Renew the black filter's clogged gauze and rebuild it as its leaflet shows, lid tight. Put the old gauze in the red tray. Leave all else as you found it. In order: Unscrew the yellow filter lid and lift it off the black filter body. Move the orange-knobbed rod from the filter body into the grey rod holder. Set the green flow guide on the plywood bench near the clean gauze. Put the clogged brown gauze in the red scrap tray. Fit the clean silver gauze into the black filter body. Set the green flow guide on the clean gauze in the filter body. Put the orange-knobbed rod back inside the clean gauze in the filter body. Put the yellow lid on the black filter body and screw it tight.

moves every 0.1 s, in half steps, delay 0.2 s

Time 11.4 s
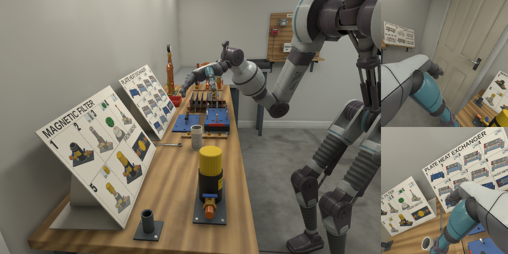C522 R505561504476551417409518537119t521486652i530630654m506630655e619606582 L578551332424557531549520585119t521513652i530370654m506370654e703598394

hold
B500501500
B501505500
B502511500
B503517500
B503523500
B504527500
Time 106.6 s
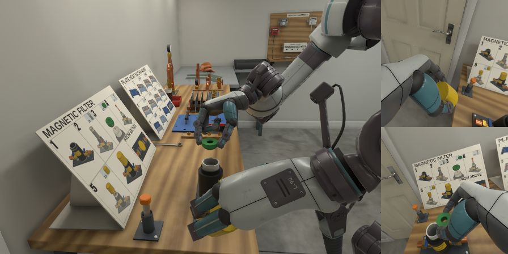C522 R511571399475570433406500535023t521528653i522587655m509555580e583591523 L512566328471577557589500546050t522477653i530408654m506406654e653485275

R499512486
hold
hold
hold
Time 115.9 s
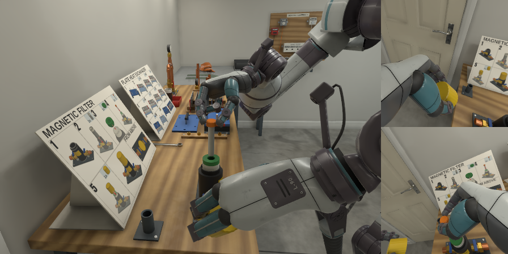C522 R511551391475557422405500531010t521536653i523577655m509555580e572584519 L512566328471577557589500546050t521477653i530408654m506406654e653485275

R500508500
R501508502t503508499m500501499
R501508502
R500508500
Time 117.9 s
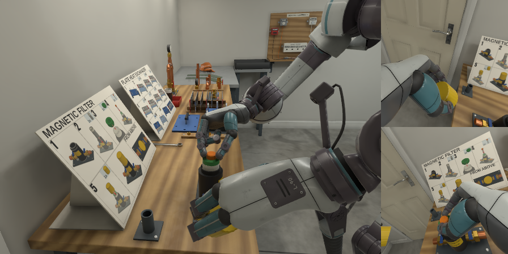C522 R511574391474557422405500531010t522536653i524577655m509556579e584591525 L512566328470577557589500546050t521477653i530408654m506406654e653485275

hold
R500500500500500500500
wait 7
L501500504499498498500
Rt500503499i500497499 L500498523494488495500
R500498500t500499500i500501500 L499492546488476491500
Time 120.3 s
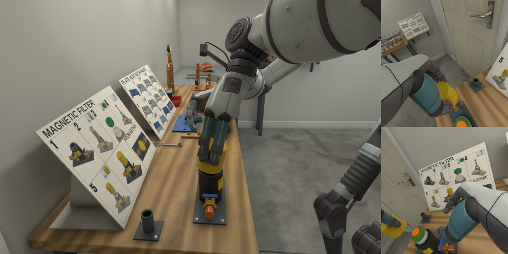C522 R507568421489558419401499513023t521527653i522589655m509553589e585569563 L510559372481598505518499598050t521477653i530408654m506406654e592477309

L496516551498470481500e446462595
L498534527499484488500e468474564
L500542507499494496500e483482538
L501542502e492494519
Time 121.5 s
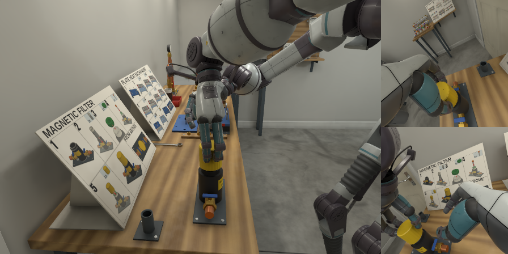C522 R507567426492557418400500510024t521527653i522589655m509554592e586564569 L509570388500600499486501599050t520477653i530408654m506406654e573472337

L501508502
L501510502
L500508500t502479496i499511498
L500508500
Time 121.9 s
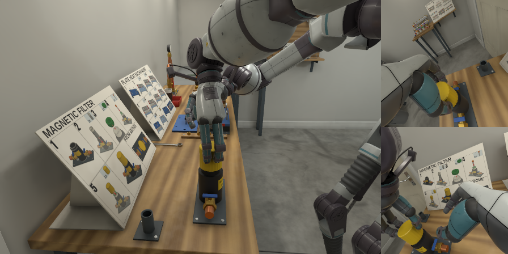C522 R507568426492557418400500510024t521527653i522589655m509554592e586564569 L509571388500600499486501599050t520477653i530408654m506406654e573472337

L500510500t502478496i499512498m501509498
L500510500
L500500500
hold
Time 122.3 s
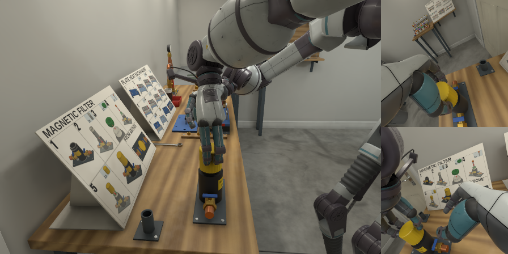C522 R507567426492557418400500510024t521527653i522589655m509554592e586564569 L509572388500600499486501599050t521477653i530408654m506406654e572473337

hold
hold
hold
hold
L501502502500512500500
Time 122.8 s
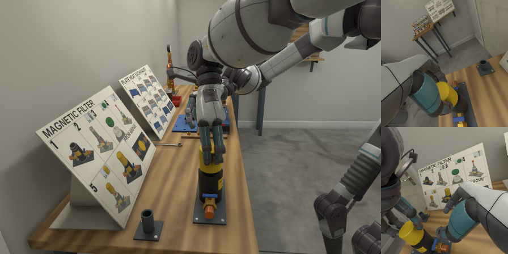C522 R507567426492557418400500510024t521527653i522589655m509554592e586564569 L509572388500600499486501599050t521477653i530408654m506406654e572473337

L501502502500526500500t503479497m500509498
L501502502500544500500
L500502500500562500500e521474472
L500504500500584500500
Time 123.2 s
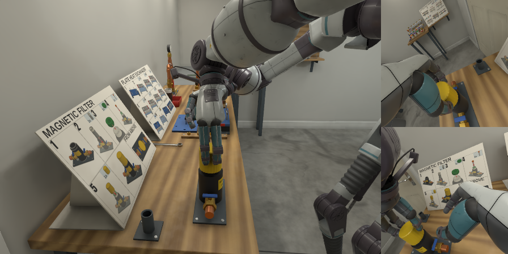C522 R507567426492557418400500510024t521527653i522589655m509554592e586564569 L509572388500600499498501600050t522477653i530408654m506406654e573473336

L503504500502600499500t501480496i499511498m501508498e546470438
L503504498503608500500t501481496i499510498e558470427
L503504498501610502500m501507498
L503502498501610502500t500481497e570486417
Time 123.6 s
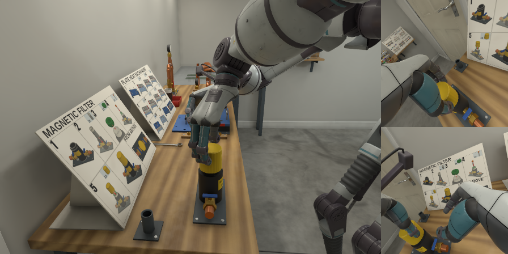C522 R507567426492557418400500510024t521527653i522589655m509554592e586564569 L510572389501600499556500583050t523478653i530408654m505406654e579467328

L504502495503610500500t499478496i500510498
L502502493503608500500t499477496i500511498m501507498e570490430
L504502492503602500500
L501502492501582502500e536478475
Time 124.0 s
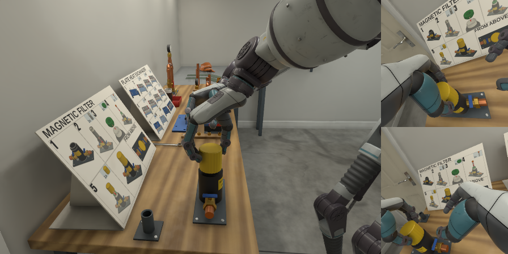C522 R507567426492557418400500510024t521527653i522589655m509554592e586564569 L511572390501600499598499519050t523478653i530409654m506407654e592463313

L498502491503560500500t498478496
L498502491503546500500
L498504491502542499500e498450524
L500504493502542499500e484422555
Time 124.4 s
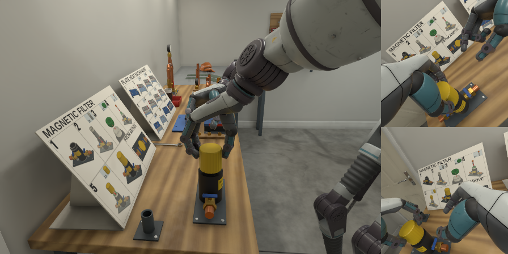C522 R507567426492557418400500510024t521527653i522589655m509554592e586564569 L512572389500600499593499463050t524478653i531408654m506407654e601457307

L497502492500538500500e482434553
L494502492500530500500
L494502492500526500500
L494502492501526502500t496479496
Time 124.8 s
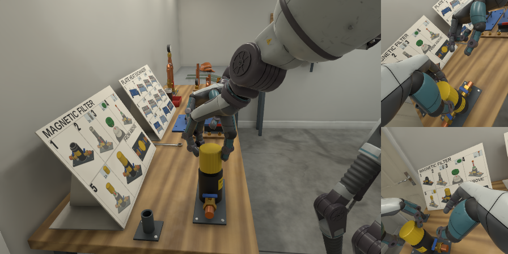C522 R507568426492557418400500510024t521527653i522589655m509554592e586564569 L512572389500600499581499441050t524477653i531408654m506406654e598447314

L496502491501526502500
L494502492500526500500
L495502494500526500500
L494502492500526500500
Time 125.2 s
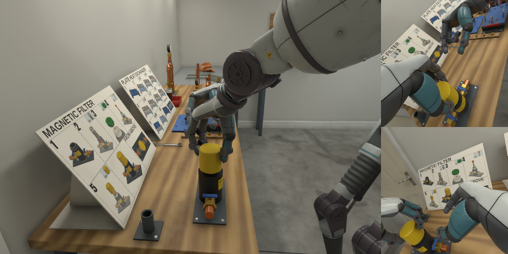C522 R507567426492557418400500510024t521527653i522589655m509554592e586564569 L512572389500600499567499426050t524477653i531408654m506406654e602461304

L494502492502528499500
L494502492502542499500
L494502492501558502500e493582490
L494502492501568502500e481574504
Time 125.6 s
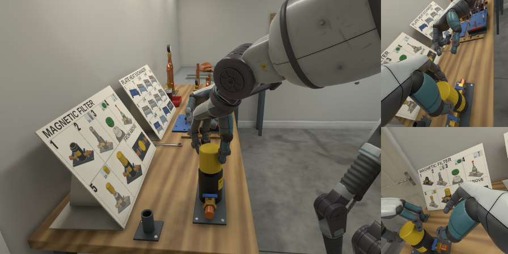C522 R507567426492557418400500510024t521527653i522589655m509554592e586564569 L512572389501600499553499415050t523477653i531408654m506406654e603471300

L494502492500580500500e464562525
L494502492499592498500e445558544
L492502493499602498500e431542564
L492502493500608497500e423530578
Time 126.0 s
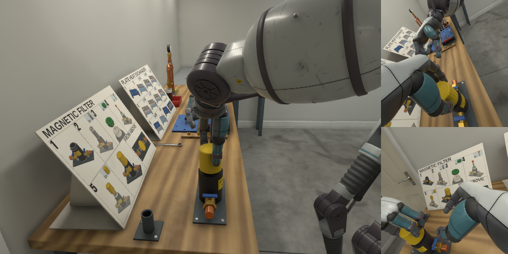C522 R507567426492557418400500510024t521527653i522589655m509554592e586564569 L513572388500600499503499400050t522476653i531407654m506405654e600486301

L492502496499610498500e422514589
L493502498499610498500e426508591
L493502498497610500500e431486594
L494502499497610500500e440476590
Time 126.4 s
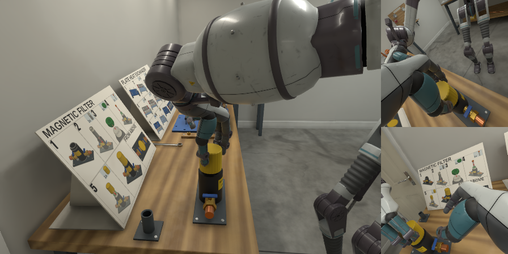C522 R507567426492557418400500510024t521527653i522589655m509554592e586564569 L512572386499600500433500425050t521476653i531407654m506405654e586493314

L496500501497598500500
L498500501496580498500e470486553
L498500501497550500500
L501500502497522500500
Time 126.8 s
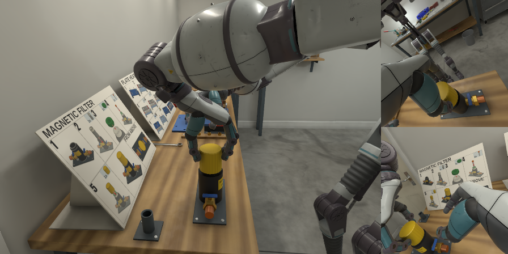C522 R507568426492557418400500510024t521527653i522589655m509554592e586564569 L511572386500600501400500494050t520477653i531408654m506405654e573490333

hold
hold
L500500500500500500500
Lt501480496
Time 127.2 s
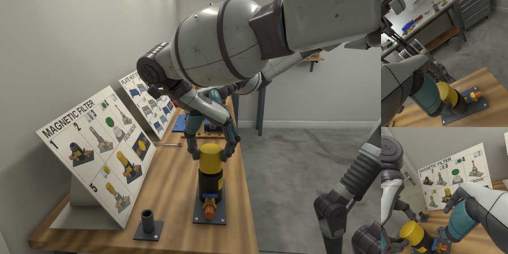C522 R507568426492557418400500510024t521527653i522589655m509554592e586564569 L511572386500600500400500504050t520477653i531408654m506405654e572489334

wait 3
L501500502500502500500t500490498i499505499m500504499
L501500502500504500500t500501500i500501500m500501500
L501500502499502498500i500499500m500499500
L501500502499498498500
L501502502500492500500t499500500i500499500m500498500
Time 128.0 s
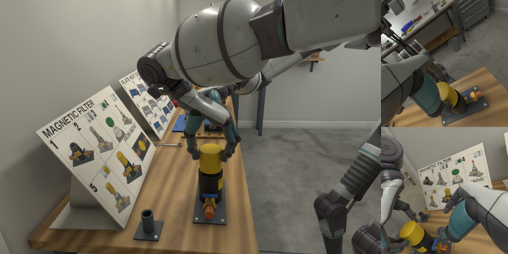C522 R507567426492557418400500510024t521527653i522589655m509554592e586564569 L511572386500600500400500505052t521479653i531408654m506405654e572489334

L500502500500484500500i500499500
L502500499500466500500t499504500i500494500m500495500
L503500500500446500500t500509500i499491500m500492500e517506470
L502500499501418502500t501508500m500494500
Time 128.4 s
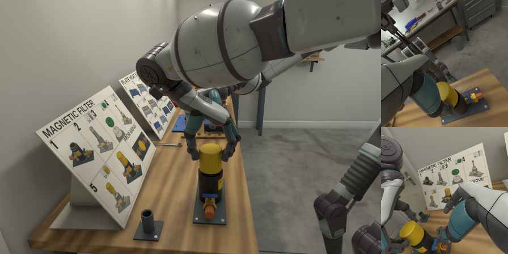C522 R507567426492557418400500510024t521527653i522589655m509554592e586564569 L511573386500600499400500496055t520480653i531406654m506403654e572490334

L502500499501398502500t501504500m500498500e546506428
L502500499503388500500t501500500e559502416
L501496502503386500500
L501498502503386500500e578492407
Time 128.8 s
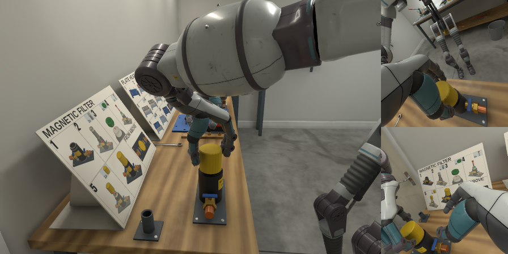C522 R507567426492557418400500510024t521527653i522589655m509554592e586564569 L512573387500600498426499432070t521488653i530398654m506397654e581491320

L501498502502386503500e580476413
L500498503502394503500e575464426
L500496503502400503500
L501500502504412502500e551444462
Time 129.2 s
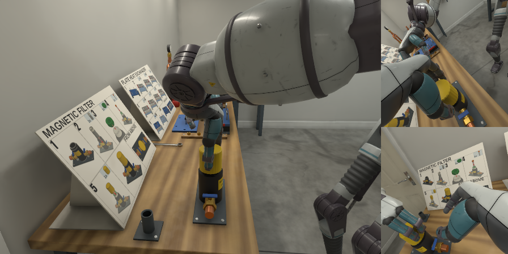C522 R507567426492557418400500510024t521527653i522589655m509554592e586564569 L512573387501600498497498400069t521487653i530398654m506397654e595487304

L500496503502428503500
L500496503502438503500e517418502
L498500504500442503500
L498498501500452503500
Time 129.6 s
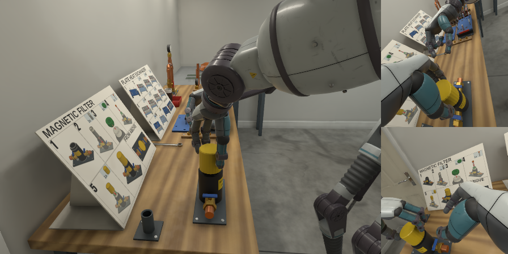C522 R507567426492557418400500510024t521527653i522589655m509554592e586564569 L512573388501600499545499411069t521487653i530398654m506397654e602477300

L501500502501468502500
L500500500501478502500e489432538
L499500498498480501500
L498498501498480501500
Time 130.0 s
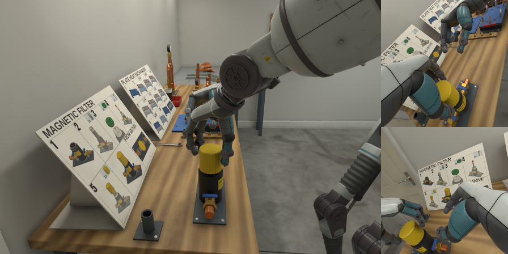C522 R507568426492557418400500510024t521527653i522589655m509554592e586564569 L512573388501600500570500428069t521487653i530398654m506397654e601460306

L500498503498480501500e479428566
L501500502500482500500e490456540
L502500499499482498500e498486511
L500500497499480498500
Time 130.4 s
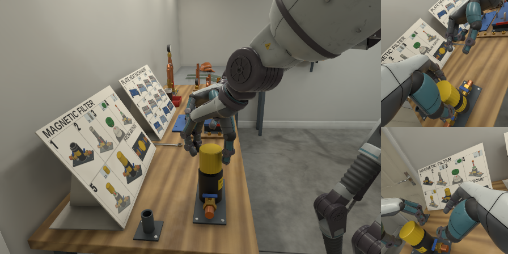C522 R507567426492557418400500510024t521527653i522589655m509554592e586564569 L511573389500600500580500440069t521487653i530398654m506397654e597442319

L497498500500478500500
L497502500501478502500
L498500501500466500500
L498500501500446500500
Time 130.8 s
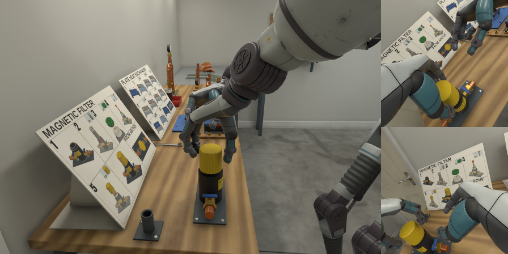C522 R507568426492557418400500510024t521527653i522589655m509554592e586564569 L511573388501600500588499453069t521487653i530398654m506397654e599448313

L498500501498430501500
L496500501500416503500e475542506
L495500504498400501500
L495500504498390501500e434514565
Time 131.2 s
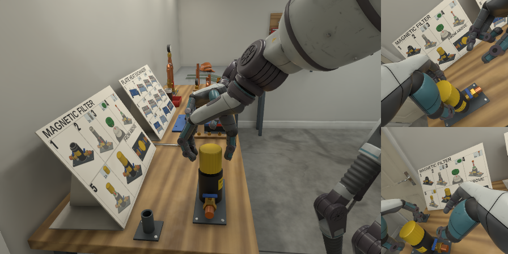C522 R507567426492557418400500510024t521527653i522589655m509554592e586564569 L511573388501600500599499489069t521487653i530398654m506397654e599458308

L495502504497386500500e427510580
L497500502497388500500e426510588
L500504503496388498500
L497500500496386498500e435526586
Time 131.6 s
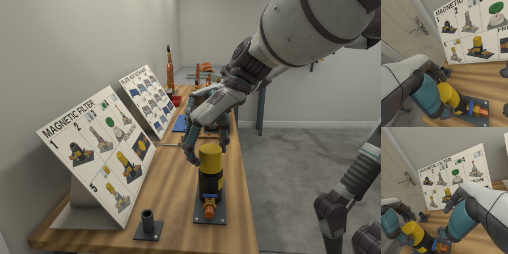C522 R507568426492557418400500510024t521527653i522589655m509554592e586564569 L510572388499600502578499563069t521487653i530398654m506397654e588462318

L500504500498386497500
L500500500498400497500e456522568
L503502500498420497500e466516555
L501500502498448497500
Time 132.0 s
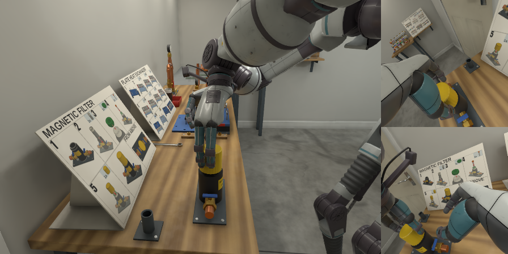C522 R507567426492557418400500510024t521527653i522589655m509554592e586564569 L509572388499600501509499600069t521487653i530398654m506397654e576468333

L504504502499476496500
hold
hold
Lt500499500i500501500
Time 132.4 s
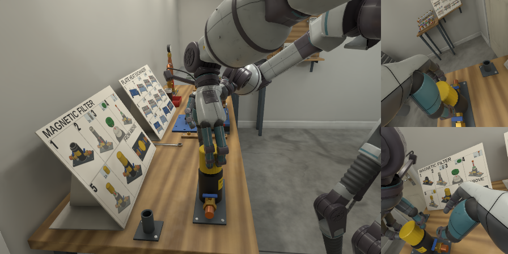C522 R507567426492557418400500510024t521527653i522589655m509554592e586564569 L509572388500600500478500597069t521487653i530398654m506397654e572471340

Lt500496500i500504500m500503500
Lt500492500i500507500m500507500
Lt500490500i500510500m500510500
Lt500496500i500505500m500504500
Lt500497500i500504500m500499500
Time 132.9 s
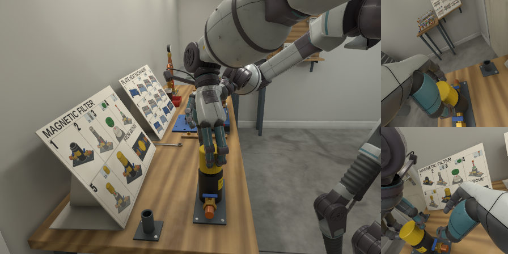C522 R507567426492557418400500510024t521527653i522589655m509554592e586564569 L510573388501600500478500598059t521482653i530403654m506402654e571471340

Lt501494499i500504499m500502499
Lt502479496i500513498m500508498
Lt503466491i500522495m500513497
L500498500500516500500t503465491i499523495
L498498501500540500500i499523495m501514497e510478490
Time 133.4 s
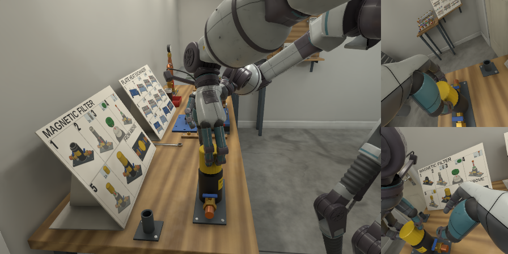C522 R507568426492557418400500510024t521527653i522589655m509554592e586564569 L510573388501600500478500598050t522476653i530408654m506405654e571471340

L500498500501570502500t502469492i499521495m501513497
L501500502501594502500t502472493i500519496m501511498e535460454
L503500500501608502500t502476495i500516497m501509498
L502500499500614500500t501479496i500513498m501508499e558464424
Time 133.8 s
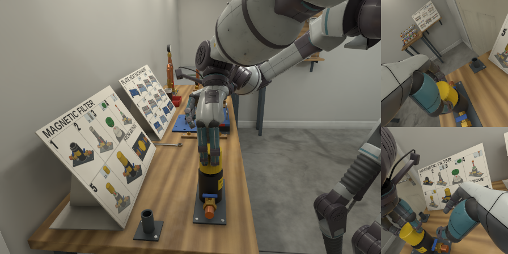C522 R507567426492557418400500510024t521527653i522589655m509554592e586564569 L510573388500600500514500599049t522477653i530409654m505406654e574468337

L502500499502616499500t500481497i499511498m500507499e566472415
L503500498503616500500t500482497i499510498m500506499e572480413
L504500495503614500500t499483497i500508498m500504499
L504500495503614500500t499484497i500507499e572492423
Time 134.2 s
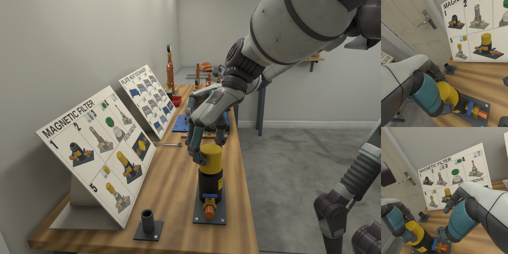C522 R507567426492557418400500510024t521527653i522589655m509554592e586564569 L510573389501600499581500558050t522478653i530409654m505406654e584461324

L502500493503604500500t498485497e559484446
L502500493503590500500t497484497i499508499e539468476
L502502493504578499500t497482497i499510498m501505499
L500502493503562498500t497481497i500512498m501506499e499434536
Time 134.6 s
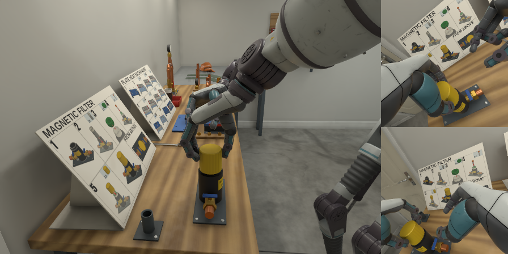C522 R507567426492557418400500510024t521527653i522589655m509554592e586564569 L511573389500600498599499485050t524478653i530408654m506406654e597458310

L497500492502542499500i500512498
L497500492502526499500e486446548
L497500492502520499500t497482497i499511498e490466533
L496500491500520500500e496498505
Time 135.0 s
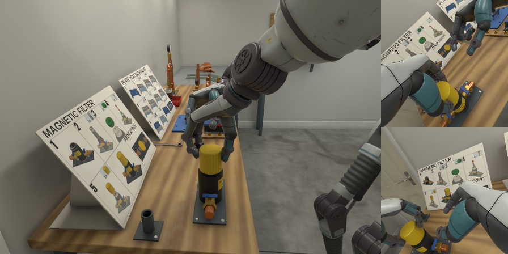C522 R507568426492557418400500510024t521527653i522589655m509554592e586564569 L512573389500600499585500447050t523477653i531408654m506406654e598447315

L495502494500522500500t496483497e507532472
L496500495500522500500e519572438
L495500494502522499500t496484497i499510498
L497500492502522499500
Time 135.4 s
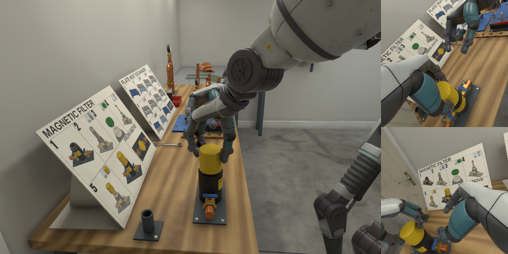C522 R507567426492557418400500510024t521527653i522589655m509554592e586564569 L512573389499600499575500434050t523477653i531408654m506406654e598445316

L495500494502522499500m500506499
L495500494499526498500
L495500494499540498500e509590466
L496500491502554499500e502596476
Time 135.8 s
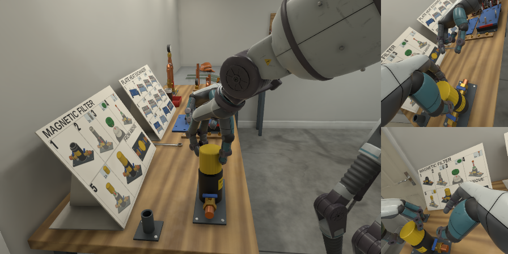C522 R507567426492557418400500510024t521527653i522589655m509554592e586564569 L512573389500600499564500423050t523477653i530408654m506406655e602462304

L496500491503562498500e493592488
L494500492502572499500e476574511
L496502495500586497500e459574528
L495500494499598498500t500483497i499513498m500508498
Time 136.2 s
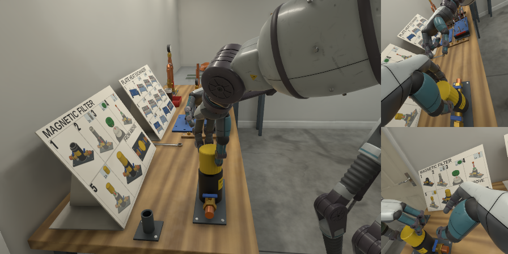C522 R507568426492557419400500510024t521527653i522589655m509554592e586564569 L512573388499600499522500403050t522476653i530407654m506404655e601483300

L495502494500606497500t501483497
L495502494500612497500e420530583
L495502496500614497500i499514498m500509498e418512594
L496502498498616497500e424492599
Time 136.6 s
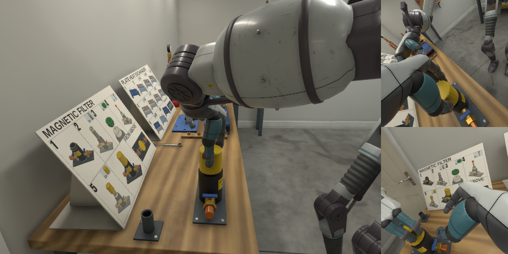C522 R507567426492557418400500510024t521527653i522589655m509554592e586564569 L512573387499600501451500413050t523476653i530407655m506404655e588494312

L496500498496616498500e432484596
L498500497496608498500e445480584
L499500498496588498500
L499500498496562498500t500484497i500511498m501507498e477486542
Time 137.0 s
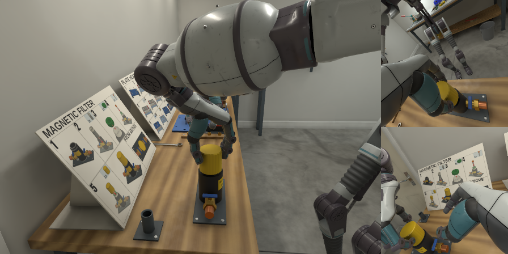C522 R507568426492557418400500510024t521527653i522589655m509554592e586564569 L511573386499600501403499476050t522477653i529408655m505405655e575492329

L502500499498532497500
L502500499499510498500t500485497i500510498m501506498
Lm501505499
Lt501482497m501506499
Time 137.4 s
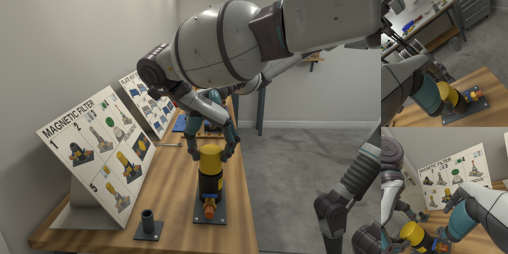C522 R507568426492557418400500510024t521527653i522589655m509554592e586564569 L511573386500600500400500504050t522478653i530408655m505406654e572490334

Lt501489499i500506499m500503499
L502500499499502498500t500498500i500501500m500501500
Lt500501500i500499500m500499500
L502500499500500500500
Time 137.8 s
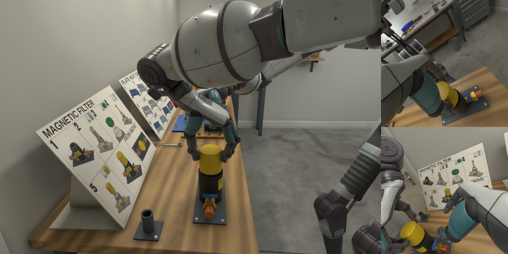C522 R507568426492557418400500510024t521527653i522589655m509554592e586564569 L511573386500600500400500504051t521478653i530408655m506405655e572490334

L502500499500494500500i500499500m500499500
L502500499500490500500t501500500i500498500m500499500
L500502500500480500500t501503500i500496500m500496500
L500500500500460500500t501507500i500491500m500492500e508508481
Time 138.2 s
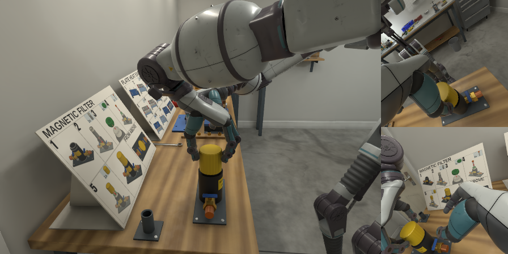C522 R507567426492557418400500510024t521527653i522589655m509554592e586564569 L511573386500600500400500502055t521480653i530407655m506404655e572490334

L501500502500436500500t500508500i500492500m500494500e519506466
L502498499500412500500t500505500
L502498499501394502500t500501500e551504424
L504500499503386500500
